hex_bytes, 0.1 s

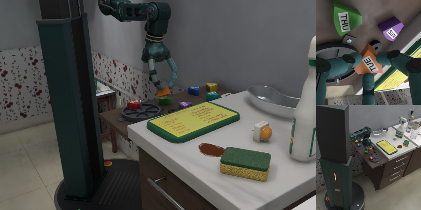R 5 347 1035, 20 87 -45, 54 -48 -69, 27, tips 0 -20 153, 19 11 152, -21 12 152. Base. Camera 391, -1 37 93, 100 4 0

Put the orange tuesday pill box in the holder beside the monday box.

7B67A67F88CF802591EB4800800800800800800800800800800800800
